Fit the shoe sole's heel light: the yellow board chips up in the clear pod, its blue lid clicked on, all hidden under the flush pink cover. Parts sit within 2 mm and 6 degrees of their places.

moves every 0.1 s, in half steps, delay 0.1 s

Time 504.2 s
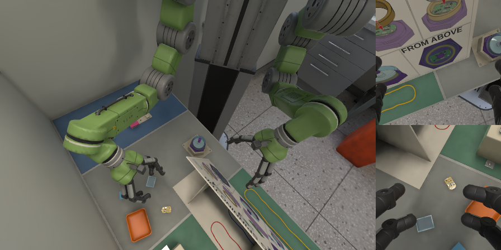C558 R485653286556580477462500407061t518456646i518533634m482533634r482467634e484623366 L557637302461591489471499596126t518574647i518426647m482426647r482574647e595619374

R520526485500484500500t500509488i500491498m500491498r500509498
R520528485500484500500t500511490i500495500m500495500r500505500
R520528485500484502500t500510493i500497500m500497500r500503500
R518528484500482502500t500508497
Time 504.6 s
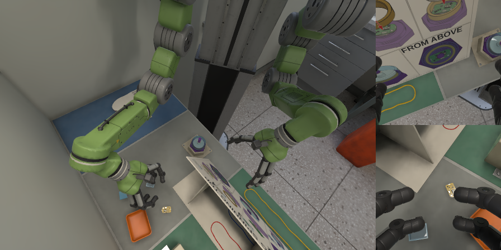C558 R489658282558580484474500404038t518469632i518524630m482524630r482476630e484622362 L557637302461591489471499596126t518574647i518426647m482426647r482574647e595619374

R518526484498482502500t500497502i500499500m500499500r500501500
R518526484498484502500t500502498i500492497m500492497r500508497
R520526485500484500500t500503499i500499500m500499500r500501500
R520528485500484500500t500506498i500498499m500498499r500502499
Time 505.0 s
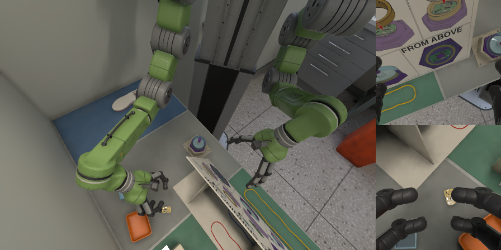C558 R493664279559580492486500401031t518473631i518519629m482519629r482481629e484622356 L557637302461591489471499596126t518574647i518426647m482426647r482574647e595619374

R520528485500484502500t500503500i500504501m500504501r500496501
R520528485500484502500
R518526484498484502500t500501501i500502501m500502501r500498501
R518522486498486502500
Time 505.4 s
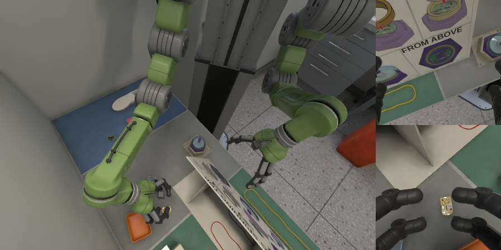C558 R497671275559580499498500400029t518477630i518522630m482522630r482478630e484620350 L557637302461591489471499596126t518574647i518426647m482426647r482574647e595619374

R516520488500488502500
R514516490500490502500
R511512494500492500500
R504506499
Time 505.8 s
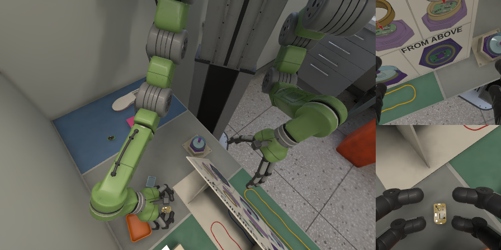C558 R500675273559581504507500400029t518478631i518522630m482522630r482478630e484618344 L557637302461591489471499596126t518574647i518426647m482426647r482574647e595619374

R502500500498498500500
hold
hold
R498520502
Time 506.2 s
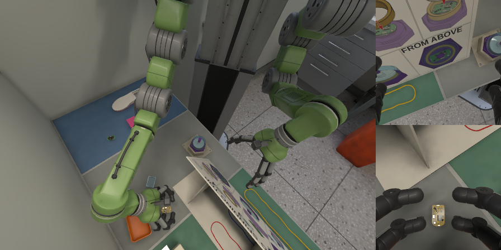C558 R500675272559581505509500400029t518478631i518522630m482522630r482478630e484617343 L557637302461591489471499596126t518574647i518426647m482426647r482574647e595619374

R496540501500502500500
R497546504
R498536502t500504500i500497500m500497500r500503500
R500522502t500509500i500492500m500492500r500508500
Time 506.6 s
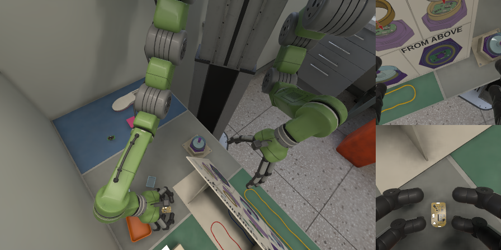C558 R500683272559581505508500400028t518478631i518522630m482522630r482478630e484617343 L557637302461591489471499596126t518574647i518426647m482426647r482574647e595619374

R500508502t500505500i500494500m500494500r500506500
Rt500501499i500497499m500497499r500503499
Rt500498500i500498500m500498500r500502500
Rt500502500i500495500m500495500r500505500
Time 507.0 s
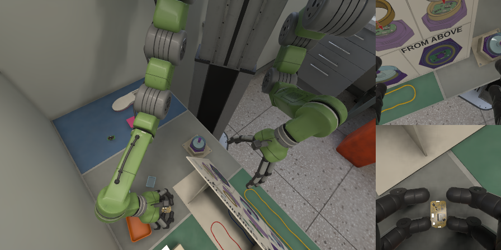C558 R500685272559581504508500400017t518484630i518516630m482516630r482484630e484617342 L557637302461591489471499596126t518574647i518426647m482426647r482574647e595619374

Rt500503500
Rt500505500i500496500m500500501r500500501
Rt500504500m500500499r500500499
Rt500500499i500498499m500496498r500504498
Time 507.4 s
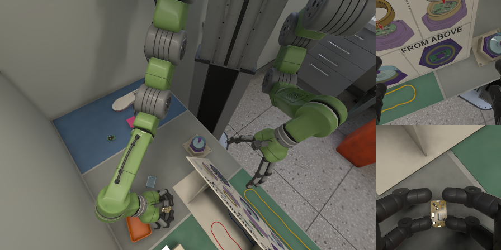C558 R500685272559581504508500400008t518487631i518511630m482515632r482485632e484617342 L557637302461591489471499596126t518574647i518426647m482426647r482574647e595619374

Rt500501498i500496497m500493496r500507496
Rt500502497i500493496m500490495r500510495
hold
Ri500497499
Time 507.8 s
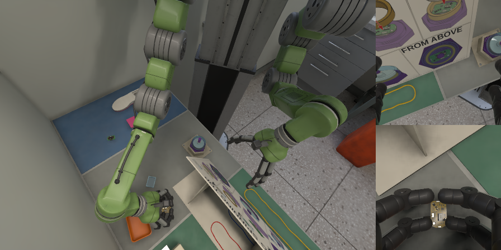C558 R500685272559581504508500400001t518489628i518506627m482515631r482485631e484617342 L557637302461591489471499596126t518574647i518426647m482426647r482574647e595619374

hold
R500490502
R502478502
R502460502
R502448502
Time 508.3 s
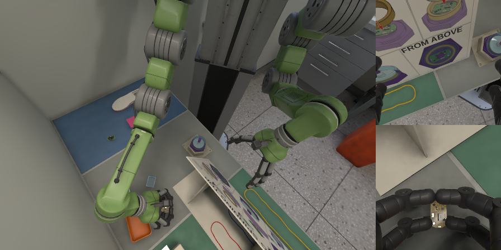C558 R500683272559581504508500400000t518490628i518505627m482515631r482485631e484618343 L557637302461591489471499596126t518574647i518426647m482426647r482574647e595619374

R502444502
R504448503
R502468502
hold
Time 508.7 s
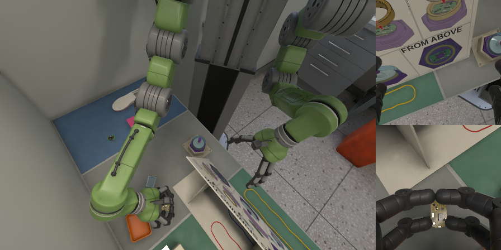C558 R500673273558581504507499400000t518490628i518505627m482515631r482485631e484617344 L557637302461591489471499596126t518574647i518426647m482426647r482574647e595619374

R500498500
hold
hold
hold
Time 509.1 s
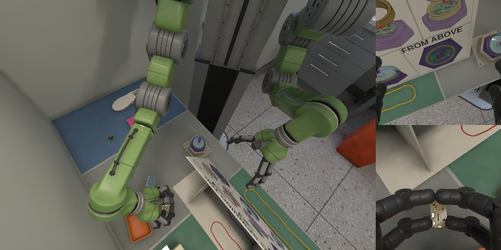C558 R500671272559581504508500400000t518490628i518505627m482515631r482485631e484617344 L557637302461591489471499596126t518574647i518426647m482426647r482574647e595619374

R497498506502510502500
R493498509501522504500
R488500512501532506500
R486500512501536506500
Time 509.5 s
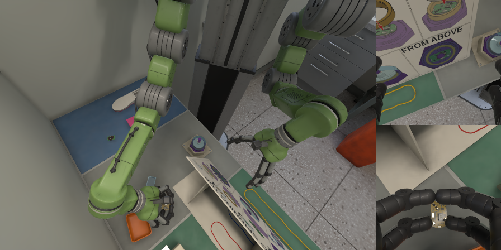C558 R499671273558582501501501400000t518490628i518505627m482515631r482485631e485618347 L557637302461591489471499596126t518574647i518426647m482426647r482574647e595619374

R486500512503536507500e508526542
R486498512503536507500e510524540
R486500512503538507500e510520542
R486500510503538507500e512516540
